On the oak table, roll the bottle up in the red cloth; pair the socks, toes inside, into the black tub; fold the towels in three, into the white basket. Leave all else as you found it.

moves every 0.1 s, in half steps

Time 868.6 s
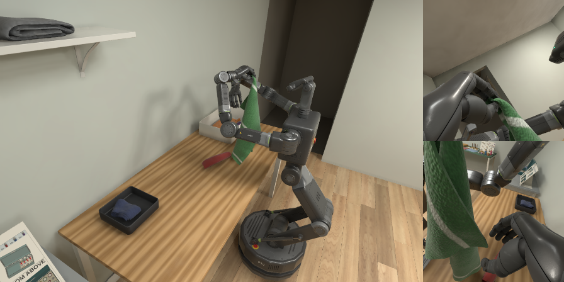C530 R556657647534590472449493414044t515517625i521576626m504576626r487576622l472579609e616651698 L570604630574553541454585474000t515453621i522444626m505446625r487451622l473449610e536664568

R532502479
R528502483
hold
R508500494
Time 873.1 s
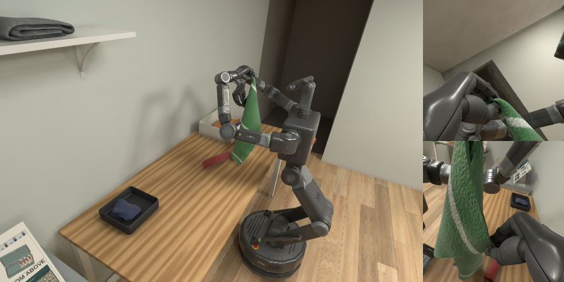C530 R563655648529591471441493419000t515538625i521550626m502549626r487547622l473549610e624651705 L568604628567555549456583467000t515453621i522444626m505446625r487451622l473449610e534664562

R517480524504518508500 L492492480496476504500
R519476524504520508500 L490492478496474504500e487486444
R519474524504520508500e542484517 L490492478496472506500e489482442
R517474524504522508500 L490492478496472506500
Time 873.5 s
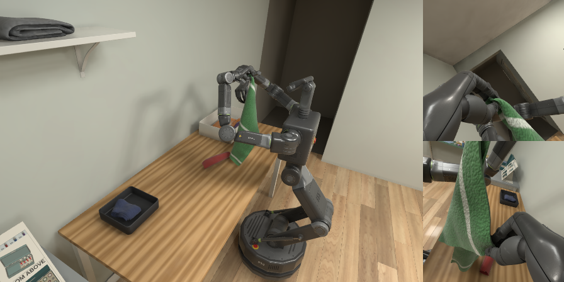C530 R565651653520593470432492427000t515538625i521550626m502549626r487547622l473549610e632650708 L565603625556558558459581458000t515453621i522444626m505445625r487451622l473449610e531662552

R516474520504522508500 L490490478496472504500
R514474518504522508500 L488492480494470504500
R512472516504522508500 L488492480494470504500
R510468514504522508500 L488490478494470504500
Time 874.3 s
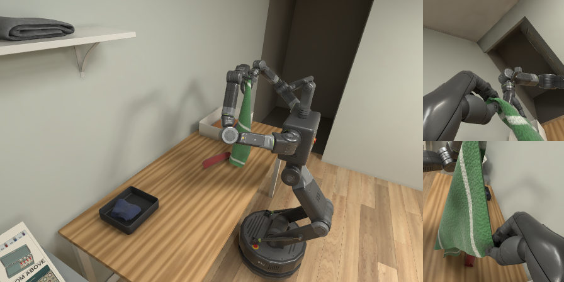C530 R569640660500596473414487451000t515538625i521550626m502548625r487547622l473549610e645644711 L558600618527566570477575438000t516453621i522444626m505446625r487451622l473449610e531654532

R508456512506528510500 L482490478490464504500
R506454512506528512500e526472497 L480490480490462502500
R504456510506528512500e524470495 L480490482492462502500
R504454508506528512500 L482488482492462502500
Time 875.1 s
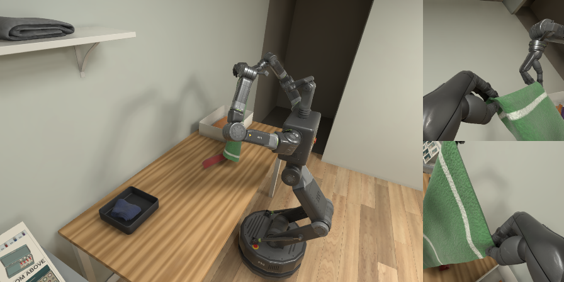C530 R569623664479597486404477484000t515538625i521550626m502548625r487547622l473549610e652633709 L549598612492574566509567426000t516453621i522444626m505446625r487451622l473449610e536641519

R496458498504526510500 L478490488494468500500e518464484
R496456498506526510500 L478490488494468498500
R494454498506524510500 L476490489494468498500
R492454500506524510500 L476490491492468498500
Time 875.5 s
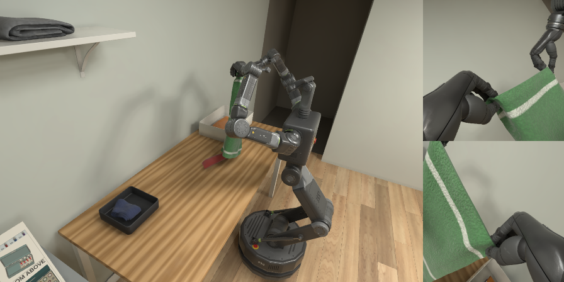C530 R568616665472596492404472497000t515539625i521550626m502548625r487547622l473549610e651627706 L544597610481577561523564427000t516453621i522444626m505446625r487451622l473449610e539634516

R492456500504526510500 L476490493492468498500
R492458500504526510500e500464478 L476492495494470496500
R492460500504524510500e500464478 L478492496494470496500
R492462498506522510500e498466478 L478492496494470496500
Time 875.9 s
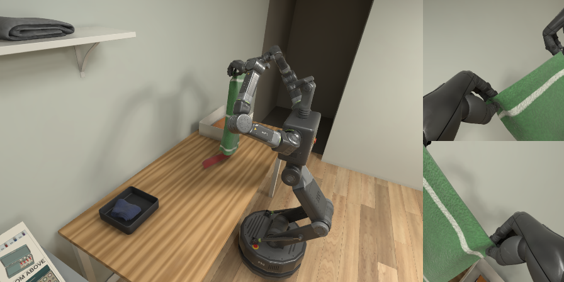C530 R565607665465594501407465513000t514539625i521550626m502548625r487547622l473549610e651621702 L538595608470581551541559431000t516453621i522444626m505446625r487451622l473449610e541629518

R492466498506522510500e496470478 L480492498494470496500
R492468500504522510500 L482494498496470496500
R492470500504522508500 L484494502496470496500
R494472500504522508500 L486494502496470496500
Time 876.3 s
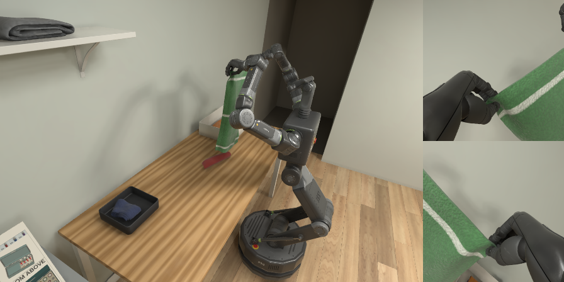C530 R563601666460591510412459525000t514539625i521550626m502548625r487547622l473549610e649615698 L534594608463583541556556438000t517453621i522444626m505446625r487451622l473449610e544623521

R494474500506522508500 L486496504496470496500
R494476500504522510500 L488496502496470496500
R494478500504520508500 L488496504496470496500
R494480500504520508500 L488496504498472498500
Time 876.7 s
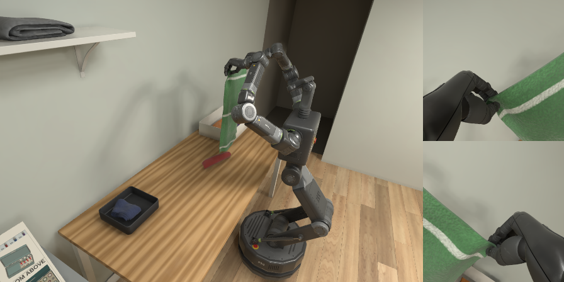C530 R562597666457589519419454536000t514539625i521550626m502548625r487547622l473549610e648611694 L531594608458585531569552449000t517453621i522444626m505446625r487451622l473449610e546618525

R496482500504516506500 L490498504498476498500
R496486500502514506500 L492498502498480498500
L496496500498488498500
hold
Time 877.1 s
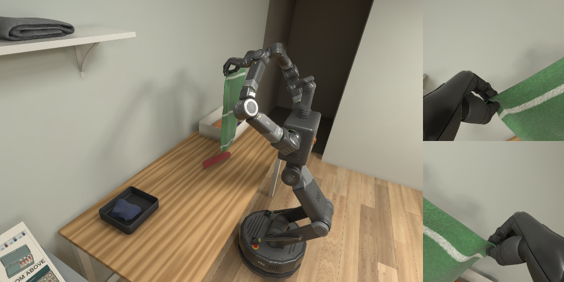C530 R561594666456587524424450542000t514539625i521550626m502548625r487547622l473549610e647609691 L529594609456586524576550458000t517453621i522444626m505446625r487451622l473449610e548615529

hold
hold
L502498498
L502498500
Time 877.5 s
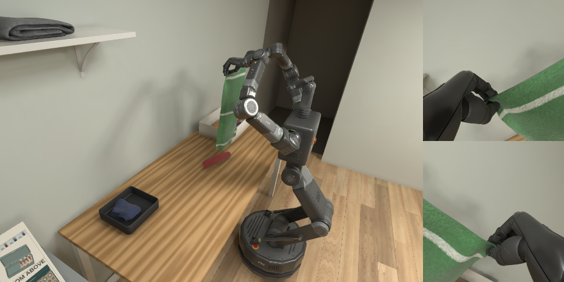C530 R561594666456587524424450542000t514539625i521550626m502548625r487547622l473549610e647609691 L529594609456586524576550458000t517453621i522444626m505446625r487451622l473449610e548614529

R502498500 L502500502
hold
hold
hold
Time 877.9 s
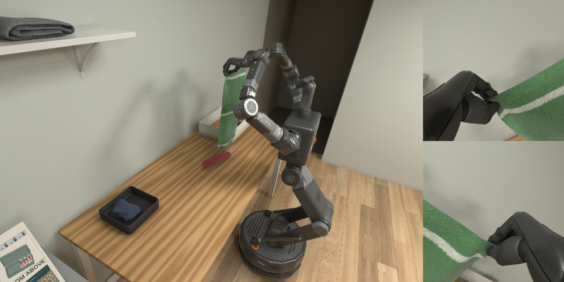C530 R561594667456587524424450542000t514539625i521550626m502548625r487547622l473549610e647609691 L529594609456586524576550458000t517453621i522444626m505446625r487451622l473449610e548614530

hold
hold
hold
hold
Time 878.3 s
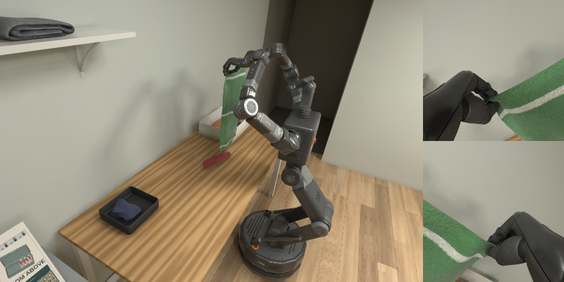C530 R561594667456587524424450542000t514539625i521550626m502548625r487547622l473549610e647609691 L529594609456586524576550458000t517453621i522444626m505446625r487451622l473449610e548614530

hold
hold
hold
hold
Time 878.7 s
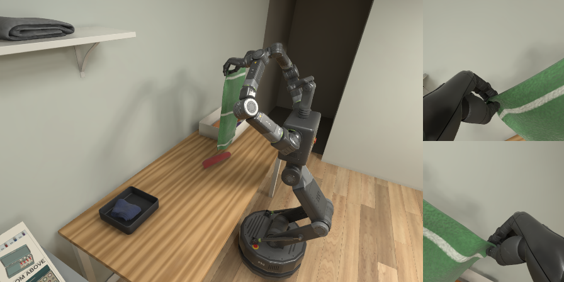C530 R561594667456587524424450542000t514539625i521550626m502548625r487547622l473549610e647609691 L529594609456586524576550458000t517453621i522444626m505446625r487451622l473449610e548614530

hold
hold
hold
hold
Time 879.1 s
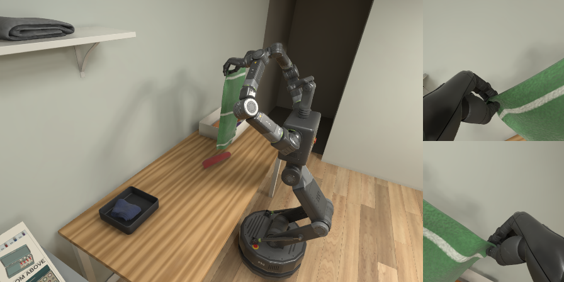C530 R561594667456587524424450542000t514539625i521550626m502548625r487547622l473549610e647609691 L529594609456586524576550458000t517453621i522444626m505446625r487451622l473449610e548614530

hold
hold
hold
hold
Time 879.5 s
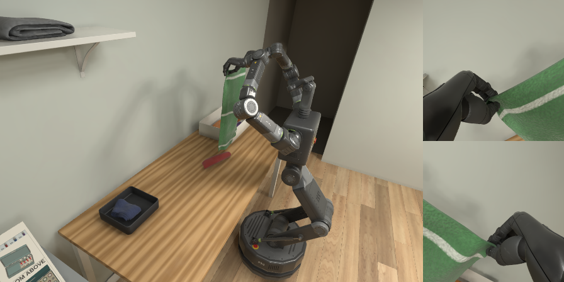C530 R561594667456587524424450542000t514539625i521550626m502548625r487547622l473549610e647609691 L529594609456586524576550458000t517453621i522444626m505446625r487451622l473449610e548614530

hold
hold
hold
hold
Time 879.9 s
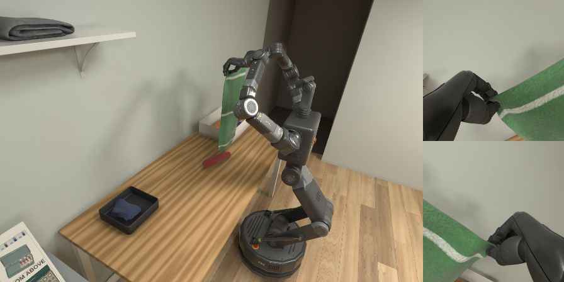C530 R561594667456587524424450542000t514539625i521550626m502548625r487547622l473549610e647609691 L529594609456586524576550458000t517453621i522444626m505446625r487451622l473449610e548614530

hold
hold
hold
hold
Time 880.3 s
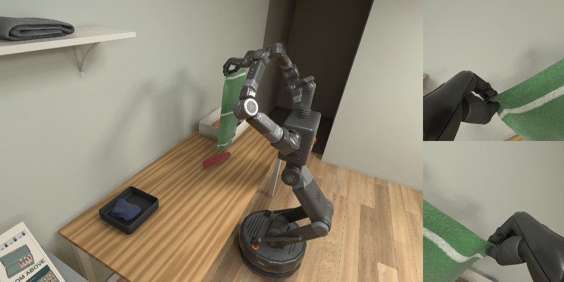C530 R561594667456587524424450542000t514539625i521550626m502548625r487547622l473549610e647609691 L529594609456586524576550458000t517453621i522444626m505446625r487451622l473449610e548614530

hold
hold
B500502500
B500508500
R500498498 B500517500
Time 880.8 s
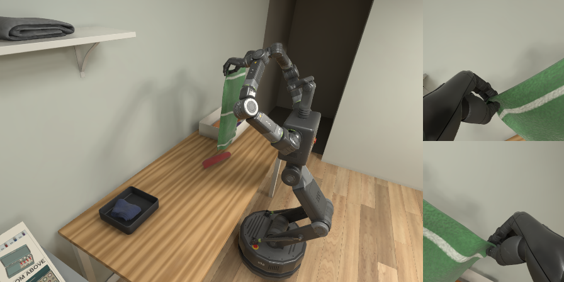C530 R561594666456587524424450542000t514539625i521550626m502548625r487547622l473549610e646609690 L529594609456586524576550458000t517453621i522444626m505446625r487451622l473449610e548614528

B499525500
B499533499
B499541499
B499548499
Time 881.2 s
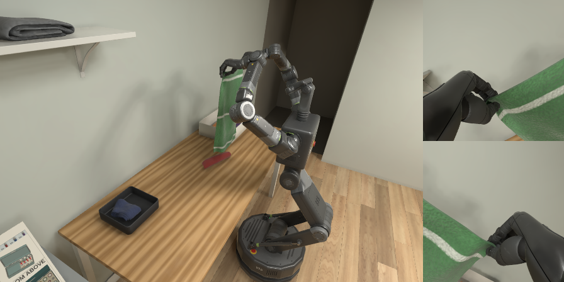C530 R554594654456587524424450542000t514539625i521550626m502548625r487547622l473549610e640608678 L522594597456586524576550458000t517453621i522444626m505446625r487451622l473449610e541615516

B499553500
B499558499
B499562499
B499565499
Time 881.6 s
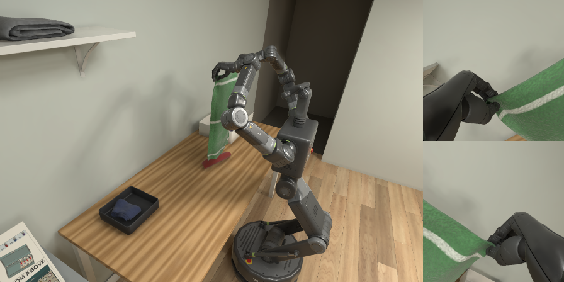C530 R543594634456587524424450542000t514539625i521550626m502548625r487547622l473549610e630609658 L512594577456586524575550458000t517453621i522444626m505446625r487451622l473449610e530614496

R500498494 B499566499
B499567499
B499566499
B499565499
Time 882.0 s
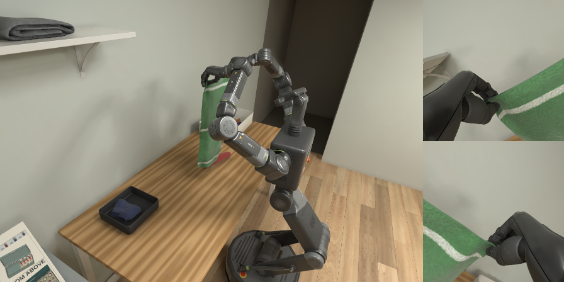C530 R530594609456587524424450542000t514539625i521550626m502548625r487547622l473549610e617609633 L498594551456586524575550458000t517453621i522444626m505446625r487451622l473449610e517614472

B499561499
B499558499
B499553499
B499546499
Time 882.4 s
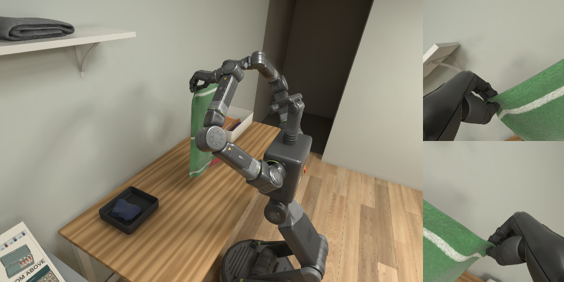C530 R519594587457587525425450543000t514539625i521550626m502548625r487547622l473549610e606609611 L486594529456586525575550458000t517453621i522444626m505446625r487451622l473449610e505614450

B499539500
B499533500
B499525500
B500517499
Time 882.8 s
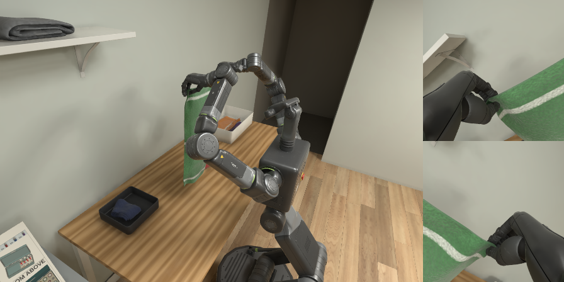C530 R512594574457587525425450543000t514539625i521550626m502548625r487547622l473549610e599609599 L480594517456586525575550457000t517453621i522444626m505446625r487451622l473449610e498614438

B500508500
hold
hold
hold
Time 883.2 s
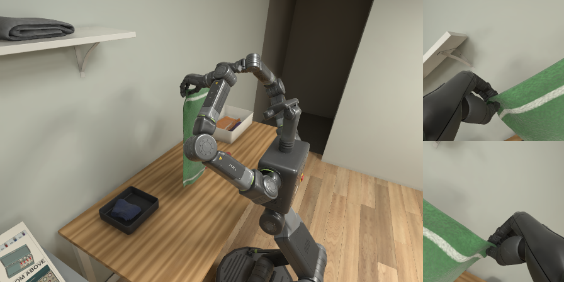C530 R511594573457587525425450543000t514539625i521550626m502548625r487547622l473549610e598609597 L479594516456586525575550457000t517453621i522444626m505446625r487451622l473449610e497614436

hold
hold
hold
hold
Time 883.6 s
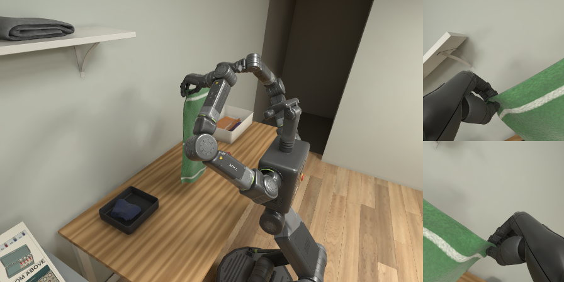C530 R511594573457587525425450543000t514539625i521550626m502548625r487547622l473549610e598609597 L479594515456586525575550457000t517453621i522444626m505446625r487451622l473449610e497614436

hold
hold
hold
hold
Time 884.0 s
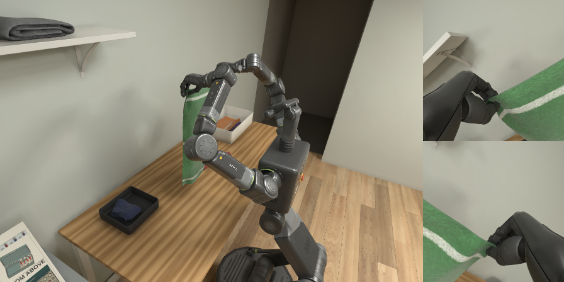C530 R511594573457587524425450543000t514539625i521550626m502548625r487547622l473549610e598609597 L479594516456586525575550457000t517453621i522444626m505446625r487451622l473449610e497614436

hold
hold
hold
hold
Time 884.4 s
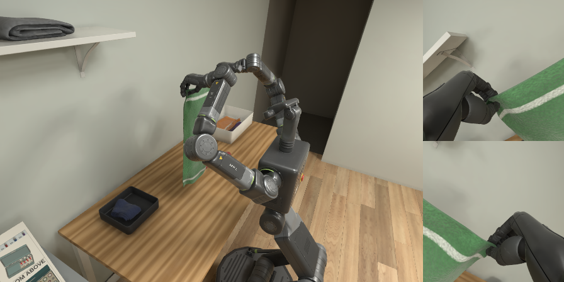C530 R511594573457587525425450543000t514539625i521550626m502548625r487547622l473549610e598609597 L479594516456586525575550457000t517453621i522444626m505446625r487451622l473449610e497614436

hold
hold
hold
hold
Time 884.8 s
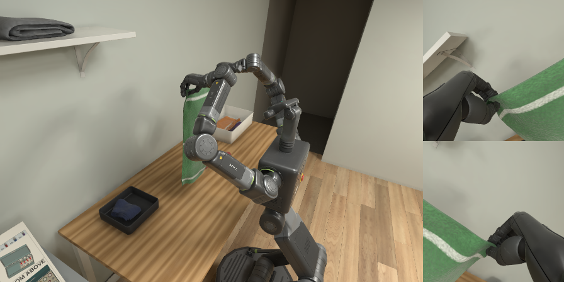C530 R511594573457587524425450543000t514539625i521550626m502548625r487547622l473549610e598609597 L479594516456586525575550457000t517453621i522444626m505446625r487451622l473449610e497614436

hold
hold
hold
hold
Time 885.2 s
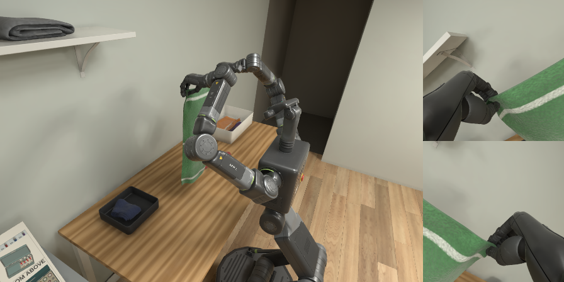C530 R511594573457587524425450543000t514539625i521550626m502548625r487547622l473549610e598609597 L479594516456586525575550457000t517453621i522444626m505446625r487451622l473449610e497614436

hold
hold
hold
hold
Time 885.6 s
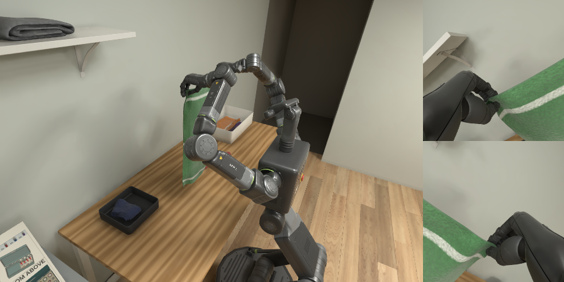C530 R511594573457587524425450543000t514539625i521550626m502548625r487547622l473549610e598609597 L479594516456586525575550457000t517453621i522444626m505446625r487451622l473449610e497614436

hold
hold
hold
hold
